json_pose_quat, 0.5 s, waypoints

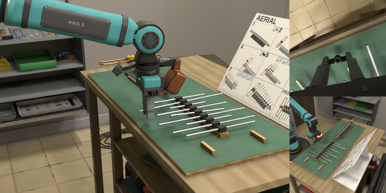R 600 -127 53, 0 0 -100, 20 98 0, 34. Base. Camera 145 -1099 502, 39 85 -35, 91 -42 -3
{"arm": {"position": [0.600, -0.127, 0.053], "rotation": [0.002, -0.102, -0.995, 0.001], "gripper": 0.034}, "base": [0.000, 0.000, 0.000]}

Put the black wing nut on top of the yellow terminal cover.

{"arm": {"position": [0.609, -0.103, 0.131], "rotation": [0.002, -0.021, -1.000, 0.001], "gripper": 0.000}}
